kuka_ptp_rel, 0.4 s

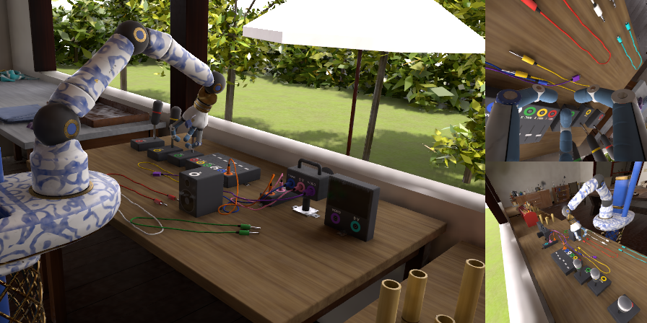R joints -17 46 -21 79 -139 -75 68, 560 139 915, -20 42 -89, -3 90 43, 28, tips 0 -23 132, 19 11 132, -19 11 133. Torso joints 514. Base. Camera -421 -1157 1376, 67 68 -31, 72 -69 5

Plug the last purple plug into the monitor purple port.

PTP_REL {A1 -3.83, A2 16.50, A3 1.92, A4 -18.59, A5 4.83, A6 -10.06, A7 23.80}
